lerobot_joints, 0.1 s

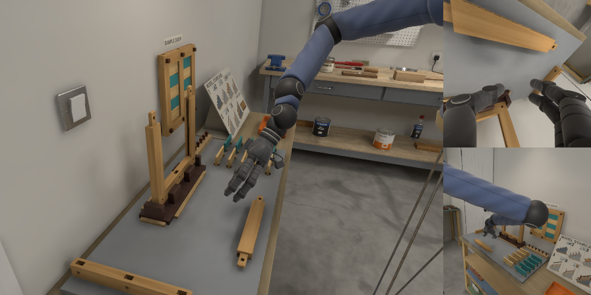R joints 68 51 -106 123 -18 -31 29, 641 -44 130, 41 55 -73, -33 83 44, 48, tips 0 -36 177, 15 35 178, -15 35 178. Torso joints 880. Base. Camera 493 643 637, 23 -85 -46, -96 -28 4
{"j1.pos": 67.9, "j2.pos": 50.6, "j3.pos": -105.8, "j4.pos": 122.5, "j5.pos": -18.0, "j6.pos": -31.1, "j7.pos": 28.9, "grip.pos": 32, "thumb_x.pos": 0.0, "thumb_y.pos": -36.2, "thumb_z.pos": 176.7, "index_x.pos": 15.2, "index_y.pos": 34.7, "index_z.pos": 177.8, "middle_x.pos": -15.2, "middle_y.pos": 34.8, "middle_z.pos": 177.6, "t1.pos": 880.2, "forward.pos": 0.0, "left.pos": 0.0, "turn_left.pos": 0.0}

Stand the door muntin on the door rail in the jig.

{"j1.pos": 72.4, "j2.pos": 48.5, "j3.pos": -108.6, "j4.pos": 122.7, "j5.pos": -25.5, "j6.pos": -30.6, "j7.pos": 23.0, "grip.pos": 32, "thumb_x.pos": 0.0, "thumb_y.pos": -36.5, "thumb_z.pos": 175.9, "index_x.pos": 15.2, "index_y.pos": 35.0, "index_z.pos": 177.8, "middle_x.pos": -15.2, "middle_y.pos": 35.1, "middle_z.pos": 177.6, "t1.pos": 880.5, "forward.pos": 0.0, "left.pos": -0.1, "turn_left.pos": 0.0}
